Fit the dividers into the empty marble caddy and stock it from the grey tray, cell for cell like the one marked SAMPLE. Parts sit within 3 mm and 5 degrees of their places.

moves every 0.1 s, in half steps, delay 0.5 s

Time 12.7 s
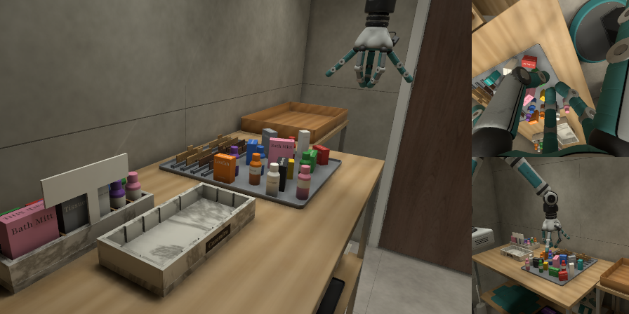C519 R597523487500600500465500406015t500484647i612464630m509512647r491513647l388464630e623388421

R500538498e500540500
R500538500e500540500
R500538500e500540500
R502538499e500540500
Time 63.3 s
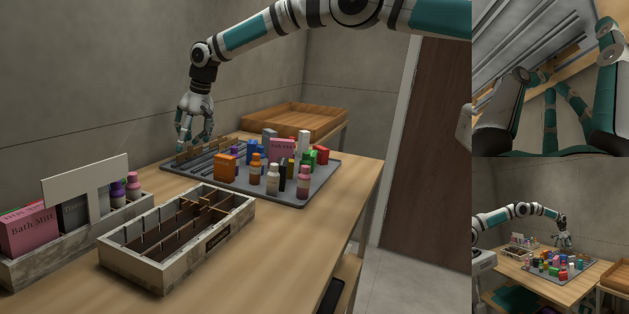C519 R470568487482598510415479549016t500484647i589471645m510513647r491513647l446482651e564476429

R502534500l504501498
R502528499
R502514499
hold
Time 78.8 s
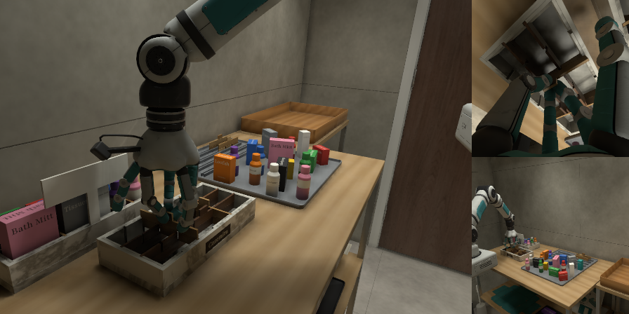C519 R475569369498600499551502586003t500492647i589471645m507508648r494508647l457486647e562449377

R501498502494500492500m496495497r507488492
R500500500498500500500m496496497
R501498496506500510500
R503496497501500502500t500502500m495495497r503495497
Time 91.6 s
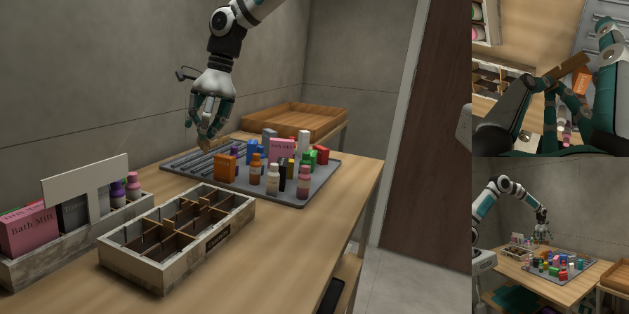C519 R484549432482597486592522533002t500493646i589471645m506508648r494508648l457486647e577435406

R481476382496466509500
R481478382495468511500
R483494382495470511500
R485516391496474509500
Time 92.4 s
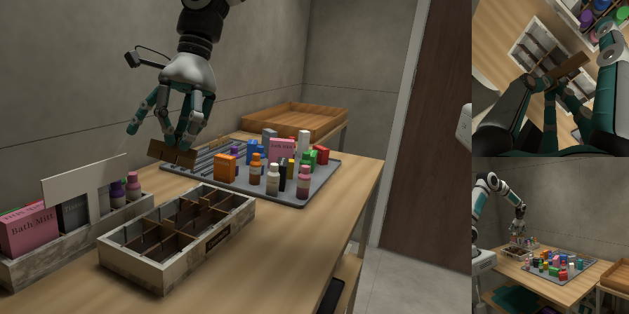C519 R475540379482593470558535573002t500493646i589471645m506508648r494508648l457486647e575432388

R503554503
R504536501
R504518501
hold
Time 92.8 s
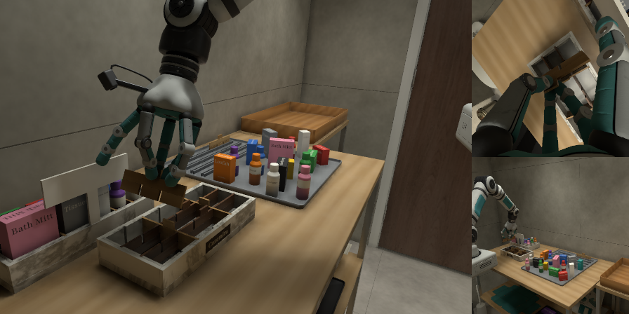C519 R472553363482592466547538579002t500493646i589471645m506508648r494508648l457486647e568440384

hold
hold
hold
hold
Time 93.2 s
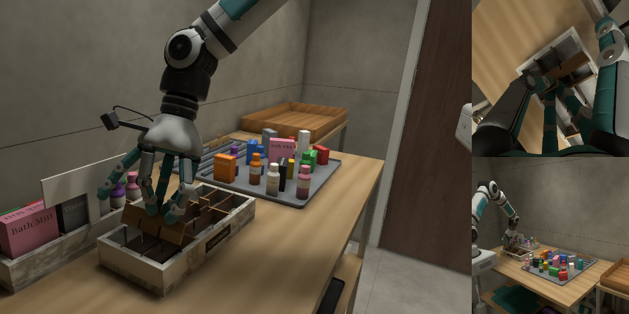C519 R472564363482592465547539579002t500493646i589471645m506508648r494508648l457486647e565444384

R503496505
hold
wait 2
R501502502502500500500
R503506503502500499500
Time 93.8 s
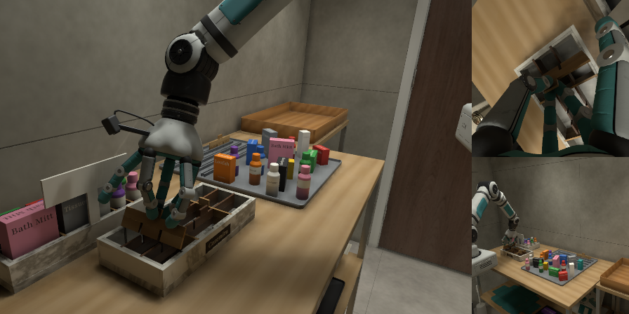C519 R472564363482592465547539579002t500493646i589471645m506508648r494508648l457486647e565444384

R503506503
R503504503500502500500
R503502505501504502500
R503500505
R503500503501500502500
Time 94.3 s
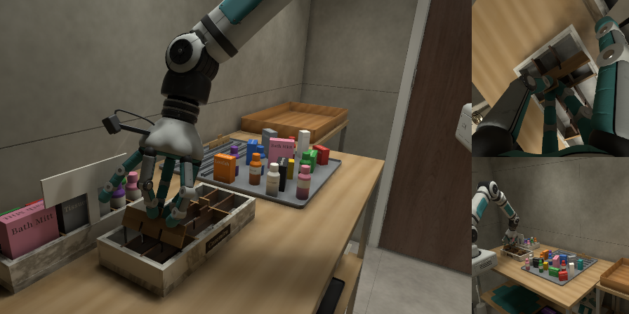C519 R472565364482592466547538579002t500493646i589471645m506508648r494508648l457486647e565445384

R503500503501498502500
R505500503501498502500
R503500503504498501500
R501498496512498493500
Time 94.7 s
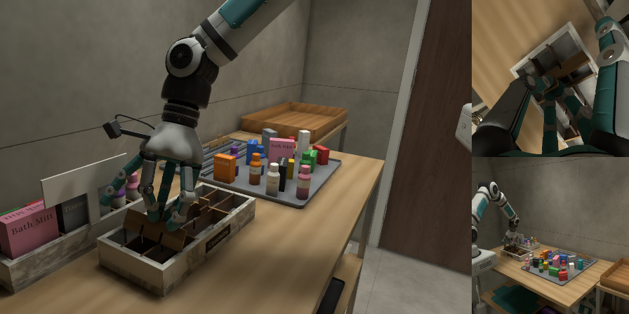C519 R473566364481593467548538579002t500493646i589471645m506508648r494508648l457486647e565444384

R497496489522498487500
R495496486527500484500
R495496486529500483500
R495498486529500483500
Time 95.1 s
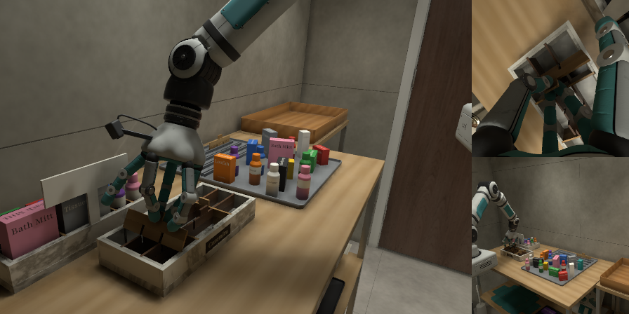C519 R473567365480593468547538580002t500493646i589471645m506508648r494508648l457486647e565444384

R493500486529500483500
R493502486526500486500
R496504491519500490500
R501500496510502494500
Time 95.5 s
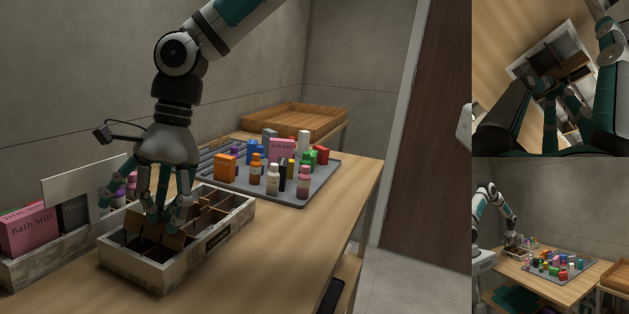C519 R472566363490598483549520585002t500493646i589471645m506508648r494508648l457486647e563448378

hold
R502496500
hold
hold
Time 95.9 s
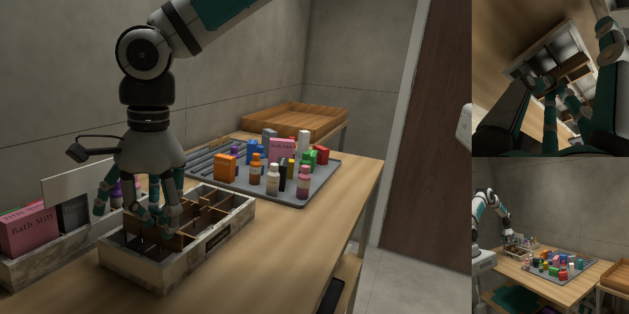C519 R470567360501600503550496587002t500493646i589471645m506508648r494508648l457486647e559456371

R502502500
R502506500502500500500
R502506500502500499500
R502506500
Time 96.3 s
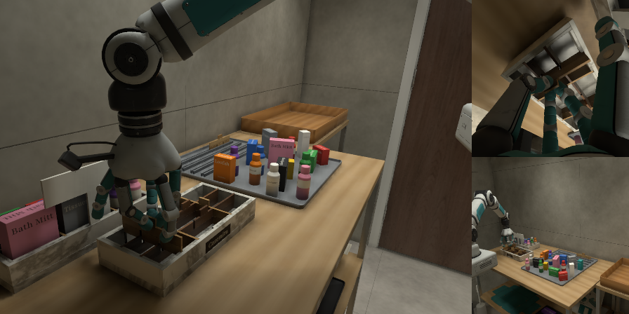C519 R470567360503600506551493586002t500493646i589471645m506508648r494508648l457486647e558457370

R501504502497500495500
R501500502495500495500
R504500501501500502500
R506500501508500510500
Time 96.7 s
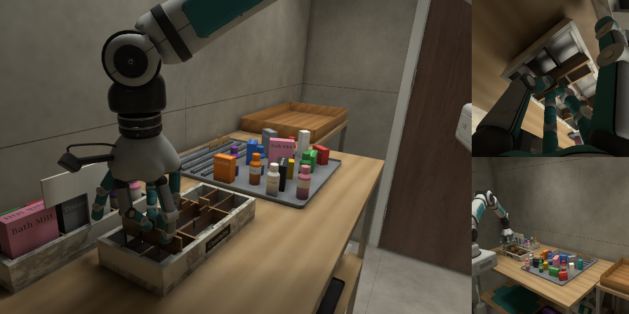C519 R470568360503600507551492586002t500493646i589471645m506508648r494508648l457486647e558458370

R504498499501500502500
R501496502494500492500
R501500502499500498500
R502500499506500510500
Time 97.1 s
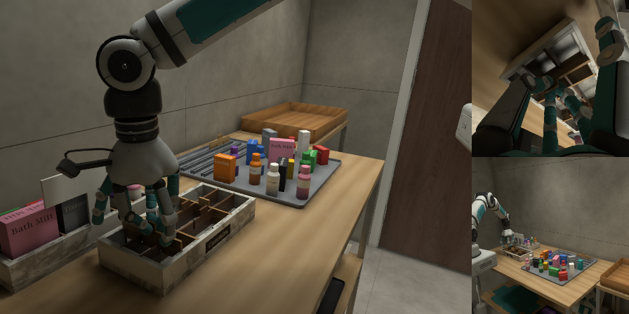C519 R470569360506600506550492586002t500493646i589471645m506508648r494508648l457486647e557460370

R503498497501500502500
R502496500494500492500
R501500502499500498500
R504500501506500510500
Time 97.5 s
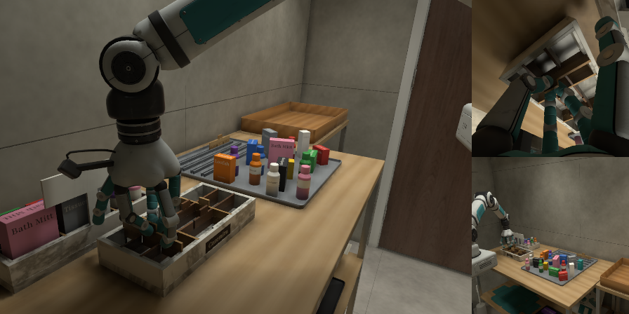C519 R470570361506600506550492586002t500493646i589471645m506508648r494508648l457486647e557460370

R504498499502500507500
R502498500499500498500
R501502502497500495500
R501500502
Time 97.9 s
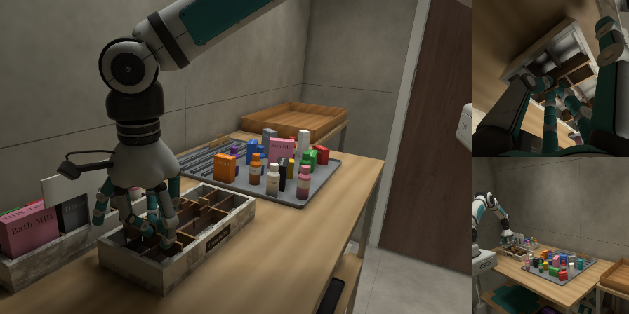C519 R470570360506600506550492586002t500493646i589471645m506508648r494508648l457486647e557460370

hold
hold
R504504501
R502512500
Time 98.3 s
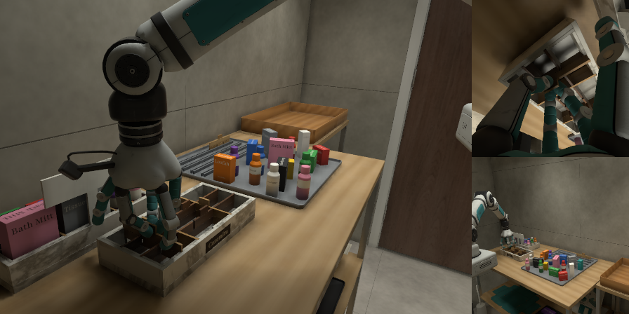C519 R470570360504600508550491586002t500493646i589471645m506508648r494508648l457486647e557460370

R502514500502500500500
R502512500
R504506501
hold
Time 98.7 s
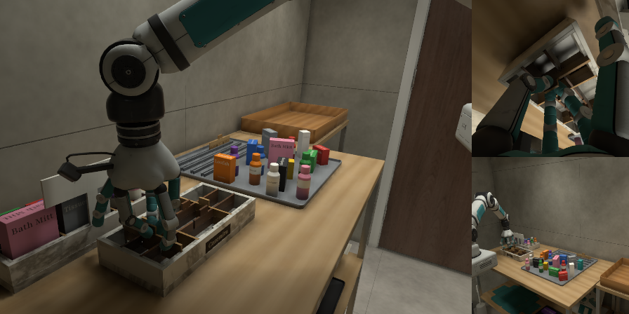C519 R470571360504600507550492586002t500493646i589471645m506508648r494508648l457486647e557460370

hold
Rt500492500m503505501r497505501
Rm504505501r496505501
Rt500491500m504505501r496505501
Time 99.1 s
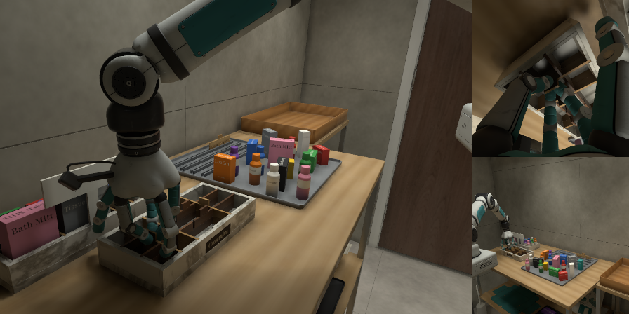C519 R470574360504600508550491586002t500493646i589471645m506508648r494508648l457486647e556462370

Rt500493501m502503500r498503500
Rt500497501m500501499r500501499
Rt500500501m500500499
Rm500500499r500500499
hold
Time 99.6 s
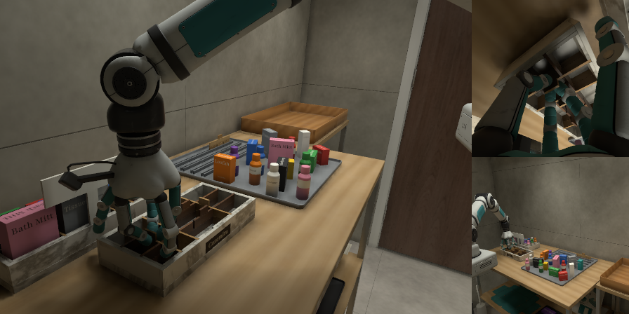C519 R470574360504600508550491586012t500487645i589471645m508511648r491511648l457486647e556462370

hold
R502484500
R502468500
R504456501
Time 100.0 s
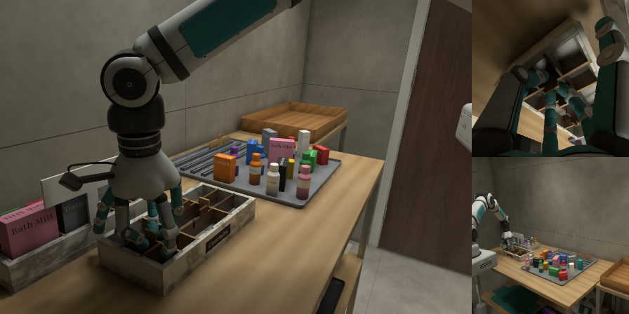C519 R470574360504600508550491586016t500483646i589471645m509513647r491513647l457486647e556462370

R504450501
R502436500
R503424503
R503406513500498500500
R507396531500494500500
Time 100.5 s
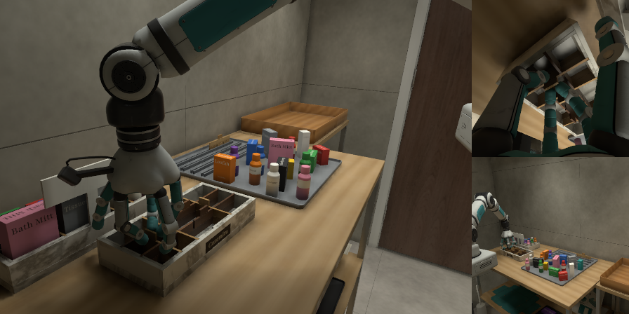C519 R470570360504600508550491586016t500484646i589471645m509513647r491513647l457486647e558458370

R512414567500484502500
R516446601500476502500
R518480622500472502500
R517504626501470502500
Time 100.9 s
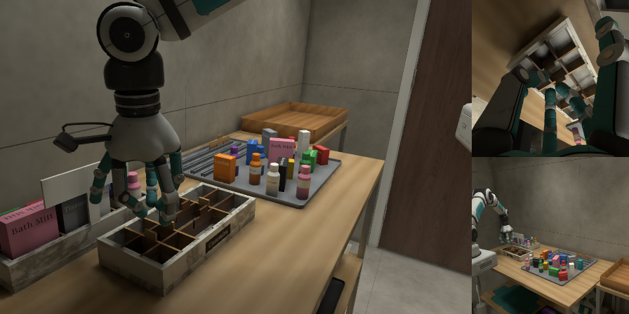C519 R471555360504600508550491586016t500484646i589471645m509513647r491513647l457486647e562451371

R520518625501468502500
R520522623501466502500
R520522625503464503500
R518522624505462503500
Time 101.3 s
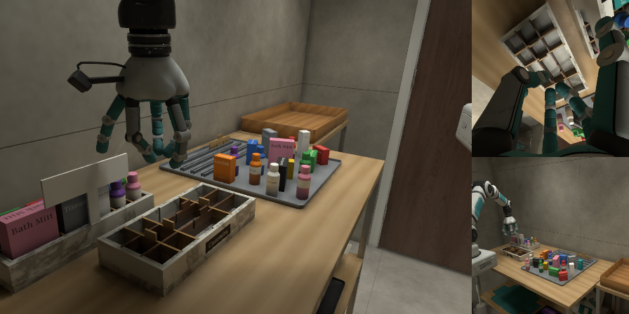C519 R472540377501600508538492592016t500484646i589471645m509513647r491513647l457486647e568440380

R518522624505462503500
R520524625503462503500
R520524625503462503500
R520524625506460501500
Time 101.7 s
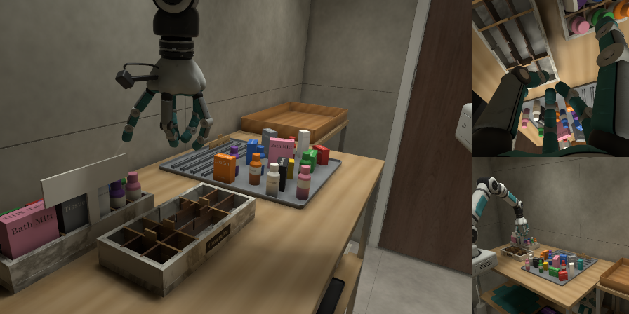C519 R476544404497600508514492599016t500484646i589471645m509513647r491513647l457486647e570438391

R518522624508460502500
R518522624507462504500
R520524623507462504500
R520524625507462504500
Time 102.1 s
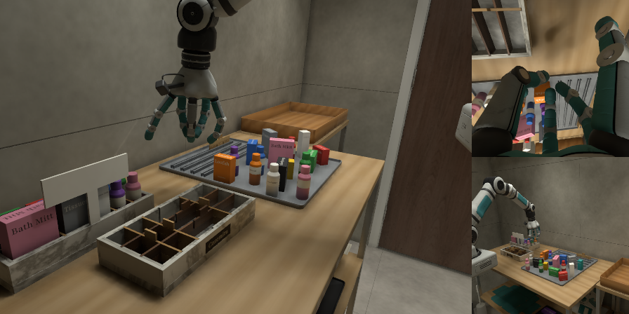C519 R479550432492599509485490598016t500484646i589471645m509513647r491513647l457486647e571440403

R518524624508462502500
R518524624508464502500
R518522622508466502500
R518522622508466502500
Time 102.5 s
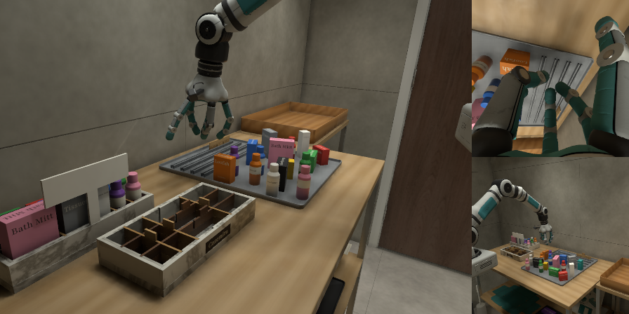C519 R483555459488599511458485589016t500484646i589471645m509513647r491513647l457486647e572445415

R517522618510470502500
R517522610508474502500
R516518593506478501500
R513514578506482501500
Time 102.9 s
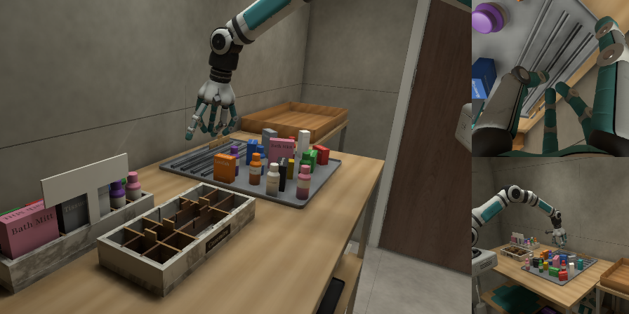C519 R486561487483598511435480573016t500484646i589471645m509513647r491513647l457486647e573456429

R508510556506488501500
R507506539504492501500
R503502519
hold
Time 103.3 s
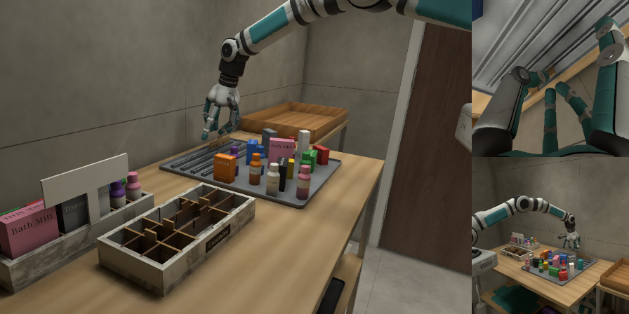C519 R490566512480597512421476556016t500484646i589471645m509513647r491513647l457486647e574473441

hold
hold
hold
hold
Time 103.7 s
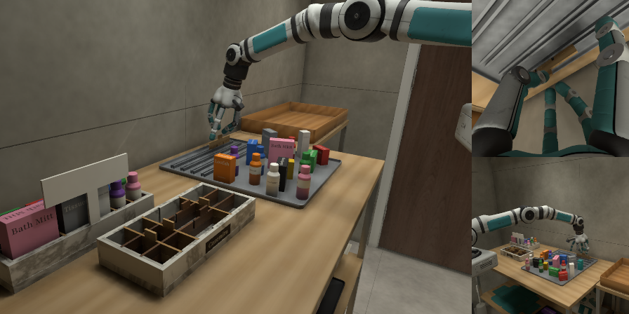C519 R491568523478597513416475548016t500484646i589471645m509513647r491513647l457486647e575484445

R501498496
hold
hold
hold
